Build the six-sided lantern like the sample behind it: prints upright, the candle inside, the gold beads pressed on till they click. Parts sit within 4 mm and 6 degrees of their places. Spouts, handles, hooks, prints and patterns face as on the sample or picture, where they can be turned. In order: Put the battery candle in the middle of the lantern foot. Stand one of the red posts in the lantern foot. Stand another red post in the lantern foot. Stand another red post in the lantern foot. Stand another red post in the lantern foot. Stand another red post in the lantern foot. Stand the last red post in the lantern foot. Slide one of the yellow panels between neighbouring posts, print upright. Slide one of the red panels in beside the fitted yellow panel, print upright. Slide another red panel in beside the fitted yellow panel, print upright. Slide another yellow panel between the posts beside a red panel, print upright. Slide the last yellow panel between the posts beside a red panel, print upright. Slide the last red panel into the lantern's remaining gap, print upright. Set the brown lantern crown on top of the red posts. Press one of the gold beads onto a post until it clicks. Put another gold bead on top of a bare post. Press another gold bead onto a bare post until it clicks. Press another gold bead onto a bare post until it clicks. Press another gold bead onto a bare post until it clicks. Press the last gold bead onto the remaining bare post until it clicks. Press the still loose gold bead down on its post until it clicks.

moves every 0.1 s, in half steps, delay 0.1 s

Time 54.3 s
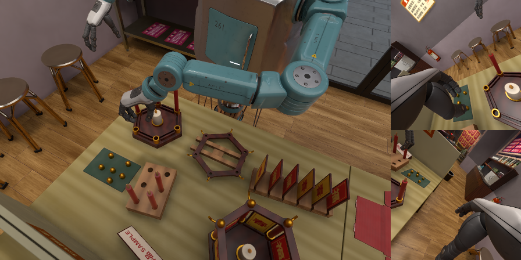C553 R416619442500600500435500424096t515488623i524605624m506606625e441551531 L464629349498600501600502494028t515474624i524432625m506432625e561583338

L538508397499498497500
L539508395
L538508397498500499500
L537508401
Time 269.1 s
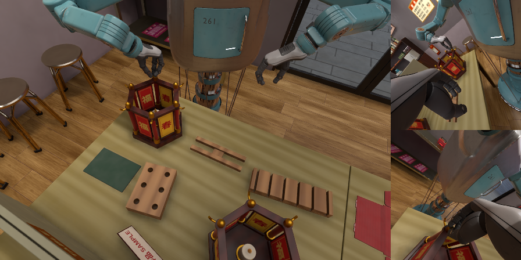C553 R464628407500600500574500567007t515535624i524558626m506556624e396586433 L565620392500600500600500505030t515475625i524431625m507431625e648578430

R500480500i499503499m500506501
R500468500i500500501m500499500
R500448500
R499428497
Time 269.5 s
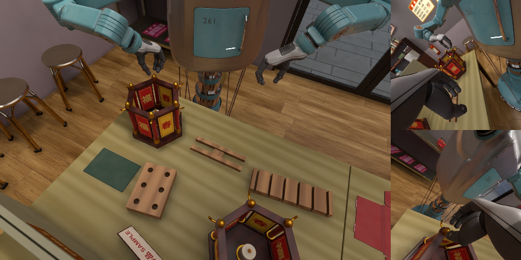C553 R464622407500600500574500567015t515532625i524562625m506563626e396584432 L565620392500600500600500505030t515475625i524431625m507431625e648578430

R499420497
R498422499
R500440500502500501500
R500462500
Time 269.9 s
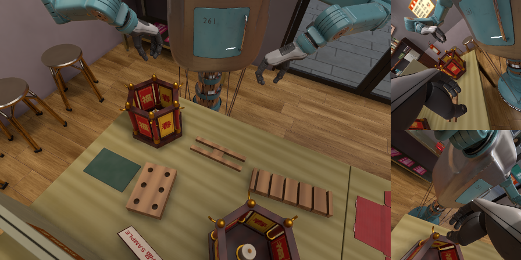C553 R464606407500600500574500567014t515532625i524562626m506562625e397581428 L565620392500600500600500505030t515475625i524431625m507431625e648578430

R501482498
hold
hold
hold
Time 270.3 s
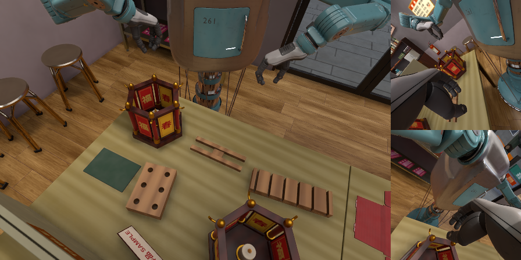C553 R464602407500600501574500567014t515532625i524562626m506562625e397581427 L565620392500600500600500505030t515475625i524431625m507431625e648578430

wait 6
R493492502t500498500i500501500m500501500
R486482504t500493500i500507500m500507500
R482476504t500488500i500512500m500512500
R482476504t500487500i500513500m500513500
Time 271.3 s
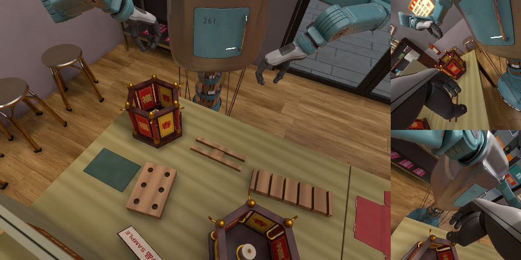C553 R462600407500600501574500567022t515528625i524565626m506566625e396580428 L565620392500600500600500505030t515475625i524431625m507431625e648578430

R482474503
R482474504
R484478505
R486482504
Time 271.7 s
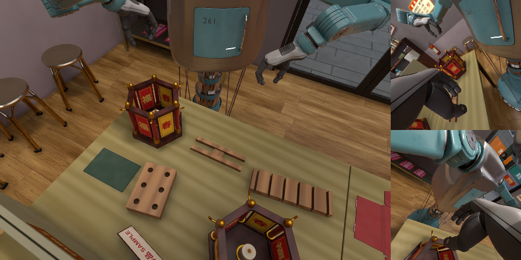C553 R458594408500600500574500567043t515518625i524576626m506576625e395577430 L565620392500600500600500505030t515475625i524431625m507431625e648578430

R491488501
hold
hold
hold
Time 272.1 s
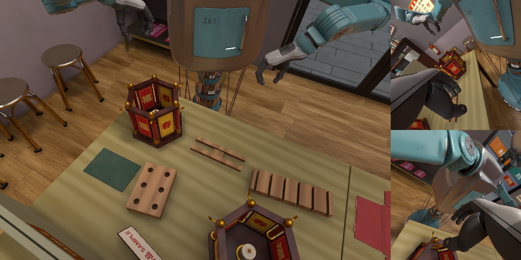C553 R457592409500600501574500567044t515518625i524576626m506577625e395576431 L565620392500600500600500505030t515475625i524431625m507431625e648578430

hold
hold
hold
hold
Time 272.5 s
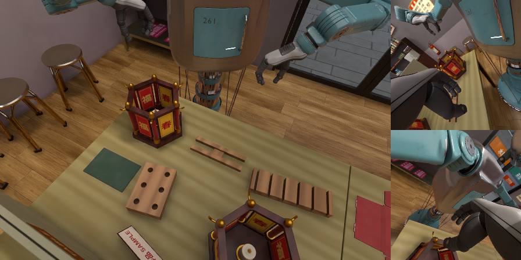C553 R457592409500600501574500567044t515518625i524576626m506577625e395576431 L565620392500600500600500505030t515475625i524431625m507431625e648578430

hold
hold
hold
hold
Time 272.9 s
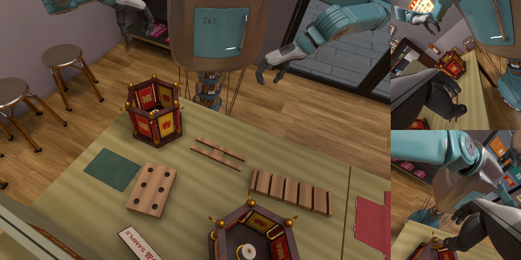C553 R457592409500600501574500567044t515518625i524576626m506577625e395576431 L565620392500600500600500505030t515475625i524431625m507431625e648578430

done
